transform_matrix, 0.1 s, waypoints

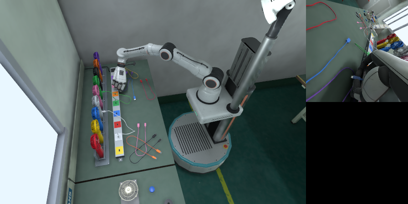R 697 -333 8, 37 2 -93, 6 100 4, 0, tips 25 52 154, 27 80 156, 9 62 92, -14 58 81, -31 59 74. Base. Camera 669 787 1137, -15 -62 -77, -97 24 -1
matrix: -0.927 0.058 0.369 0.697 0.069 0.997 0.017 -0.333 -0.367 0.041 -0.929 0.008; gripper: 0.000; thumb: 0.025 0.052 0.154; index: 0.027 0.080 0.156; middle: 0.009 0.062 0.092; ring: -0.014 0.058 0.081; little: -0.031 0.059 0.074
base: 0.000 0.000 0.000

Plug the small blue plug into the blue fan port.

matrix: -0.931 0.054 0.360 0.687 0.065 0.998 0.018 -0.333 -0.358 0.040 -0.933 0.033; thumb: 0.026 0.058 0.152; index: 0.027 0.075 0.154; middle: 0.009 0.064 0.088; ring: -0.014 0.060 0.079; little: -0.030 0.059 0.073
